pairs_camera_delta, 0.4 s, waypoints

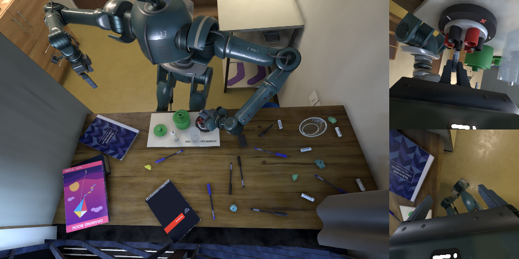R -508 -259 886, 9 44 89, -40 -80 44, 110. L 42 -80 874, -55 -32 77, -72 65 -24, 13. Base. Camera 839, -9 -43 -90

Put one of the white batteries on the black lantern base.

R: position x=+0 y=+0 z=+0 rotation rx=-0.1 ry=+0.0 rz=-0.1 | L: position x=+1 y=+5 z=+10 grip=-13 | base forward=+0 left=+0 turn_left=+0.0
